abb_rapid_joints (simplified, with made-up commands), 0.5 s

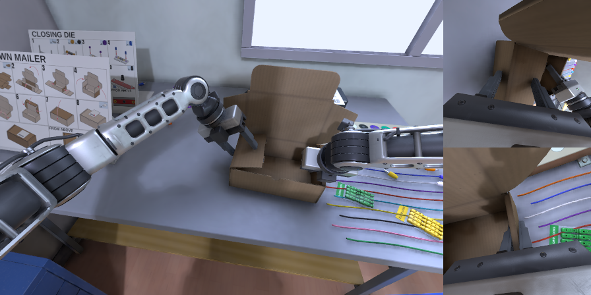R joints 96 48 -124 110 46 -58 94, 505 -240 32, 53 -11 -84, -20 -98 0, 9. L joints 62 14 -60 70 80 -73 33, 531 -35 80, 3 -58 -81, -20 -80 57, 62. Torso joints 342. Base. Head 2 43. Camera 123 4 461, 73 3 -68, 4 -100 0
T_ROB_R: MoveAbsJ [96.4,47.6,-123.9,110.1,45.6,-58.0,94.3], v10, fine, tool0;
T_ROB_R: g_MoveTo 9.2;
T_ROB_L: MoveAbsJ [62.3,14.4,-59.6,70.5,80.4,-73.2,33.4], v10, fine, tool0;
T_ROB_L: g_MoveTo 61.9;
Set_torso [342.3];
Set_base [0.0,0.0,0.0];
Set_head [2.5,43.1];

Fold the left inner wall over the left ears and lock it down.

T_ROB_R: MoveAbsJ [96.3,47.4,-123.8,110.0,45.5,-57.7,94.4], v10, fine, tool0;
T_ROB_R: g_MoveTo 0.2;
T_ROB_L: MoveAbsJ [65.3,13.1,-71.4,81.5,55.7,-72.5,52.4], v100, fine, tool0;
T_ROB_L: g_MoveTo 53.8;
Set_base [0.0,0.1,0.0];
